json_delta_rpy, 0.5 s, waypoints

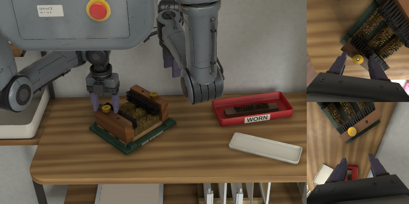R 425 -169 189, 0 0 -100, 90 43 0, 60. L 309 46 114, 0 0 -100, -18 -98 0, 60. Base. Camera -925 -237 985, 82 8 -57, 7 -100 -5

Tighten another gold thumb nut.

{"right": {"position": {"x": 0.2, "y": -0.2, "z": 0.4}, "rotation": {"roll": 0.0, "pitch": 0.0, "yaw": -0.1}}, "left": {"position": {"x": -0.1, "y": -0.3, "z": 16.3}, "rotation": {"roll": 0.0, "pitch": 0.2, "yaw": 42.5}}}
